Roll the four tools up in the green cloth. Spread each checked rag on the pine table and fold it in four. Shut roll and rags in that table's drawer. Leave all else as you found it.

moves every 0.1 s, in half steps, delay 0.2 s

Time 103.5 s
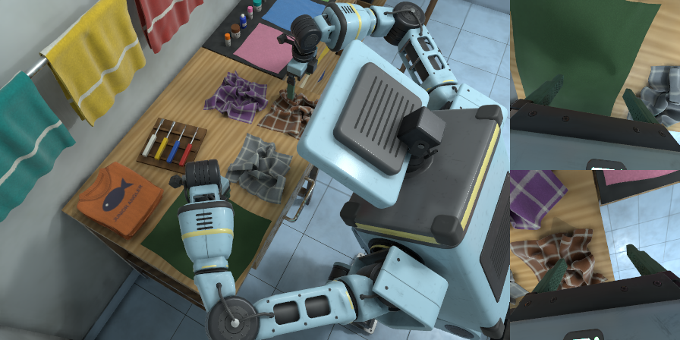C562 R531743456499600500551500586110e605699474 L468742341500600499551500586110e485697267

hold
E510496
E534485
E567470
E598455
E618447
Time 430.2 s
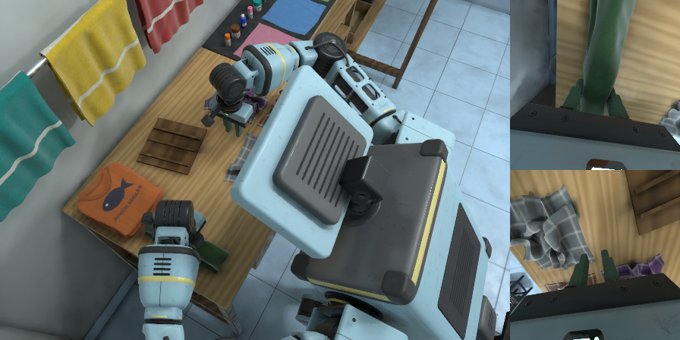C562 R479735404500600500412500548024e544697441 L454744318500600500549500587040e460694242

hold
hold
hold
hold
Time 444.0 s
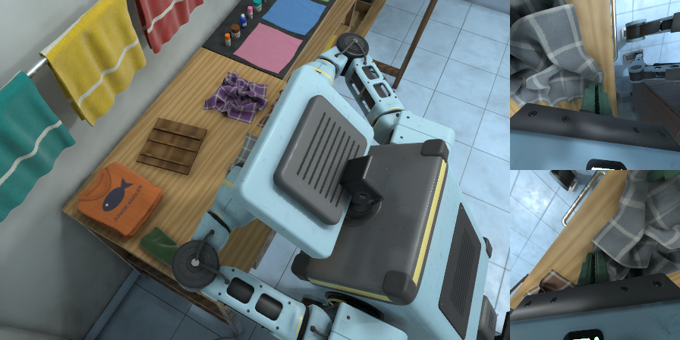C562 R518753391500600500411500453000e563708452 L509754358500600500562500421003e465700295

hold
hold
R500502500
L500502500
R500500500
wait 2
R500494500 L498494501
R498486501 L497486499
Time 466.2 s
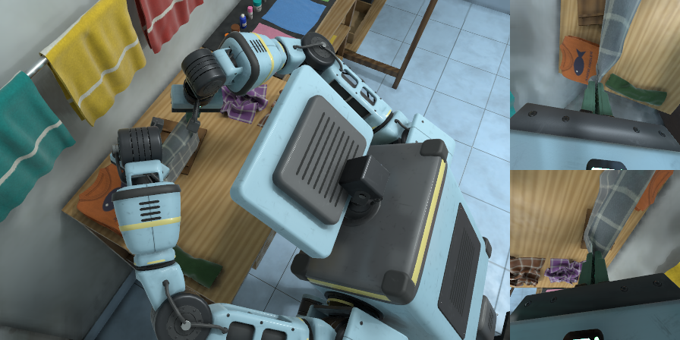C562 R456697387470594517405474481003e530677418 L430698343470594518582535454003e463679265

R539540478498500496500 L537540479498500496500e492516468
R542548477497500493500 L543546474497500493500e494514468
R547554473494500492500 L546554471494500492500
R552556468494500492500 L550558469494500492500
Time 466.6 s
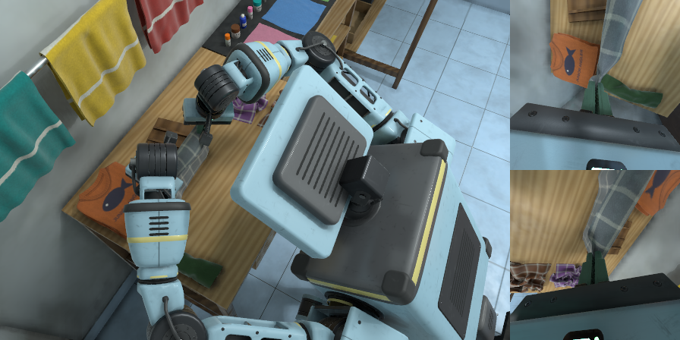C562 R464707382472595516405476481003e532681423 L439708338472595517582532454003e461683257

R556558469496500491500e506520519 L553560467494500492500
R558560468496500491500e504518514 L557560466496500491500
R555556467494500492500e500522511 L555556467496500491500
R552552470494500492500e501524513 L552554468493500490500
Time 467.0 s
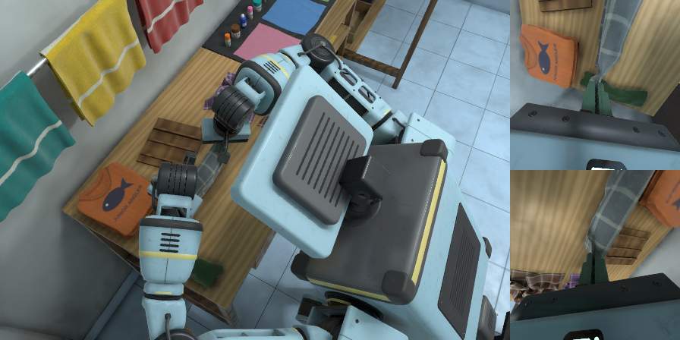C562 R475718376477596513404480482003e533686427 L449719332477596513584527453003e460689249

R549546472493500490500e498518505 L549546472493500490500
R547544473494500487500 L547544473493500490500
R545540473494500487500 L543540474492502488500
R543538474493500490500 L541538475492502488500
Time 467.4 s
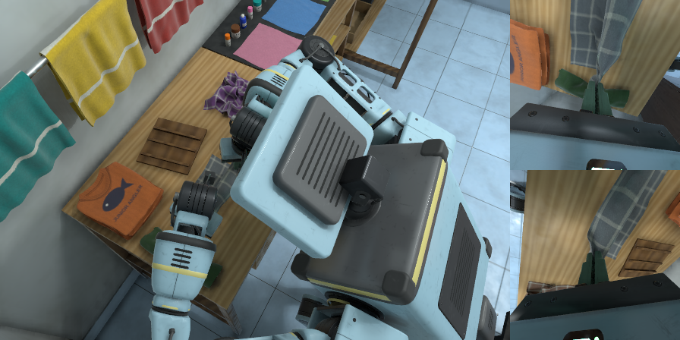C562 R486729369484598509403486483003e533690429 L460730325484598509586519452003e459693245

R540534478493500490500 L540532476495500489500
R537526479495500489500 L539528478495500489500
R535522480495500489500 L535522480493500490500e499506494
R531518482494500492500 L531518482494500492500e501500493
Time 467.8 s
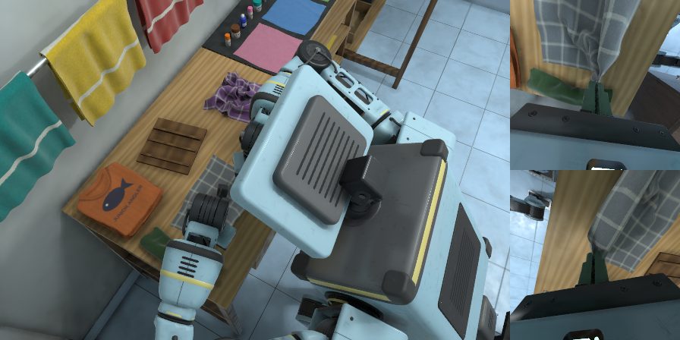C562 R496738363493600504402494483003e532695430 L470739319493600505587508451003e459697242

R528514485494500492500 L528514483494500492500
R525510487496500491500 L524510485494500492500
R514506492 L511506491
L503502497
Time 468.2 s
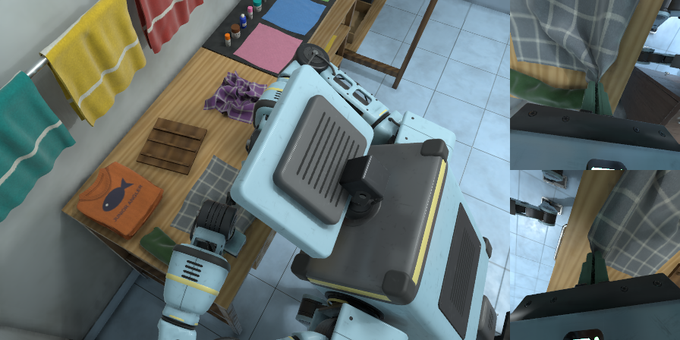C562 R503741359499600501401499483003e531697430 L477742315499600500587501451003e459698241

hold
hold
R505502498500498500500 L507502497
R511504495500496500500 L512504492
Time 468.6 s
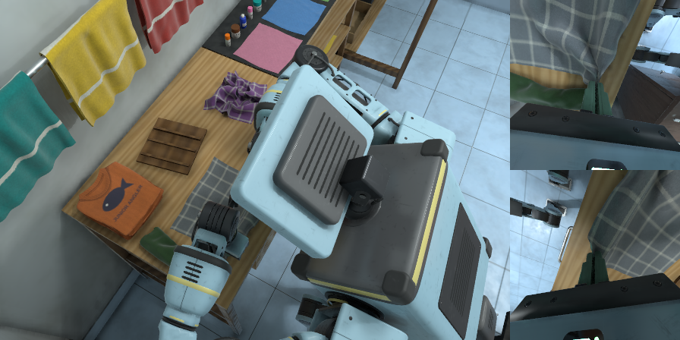C562 R503742359500600500401500483003e531697430 L477743315500600500587500451003e459698241

R513506494500494500500 L513506490
R511510495499494498500 L513510490
R505518498499496498500 L506518495
R500526500500498500500 L500526500
